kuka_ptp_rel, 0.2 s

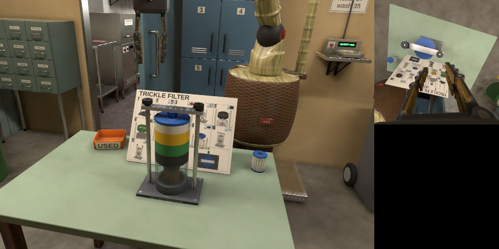R joints 42 30 13 66 0 72 128, 549 -472 449, -2 0 -100, 17 -99 -1, 50. Torso joints 302. Camera 1337 -331 572, -92 -3 -40, -5 100 4

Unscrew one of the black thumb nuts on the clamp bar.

PTP_REL {A1 -0.60, A2 3.18, A3 0.61, A4 -1.92, A5 -0.15, A6 -2.20, A7 23.27}
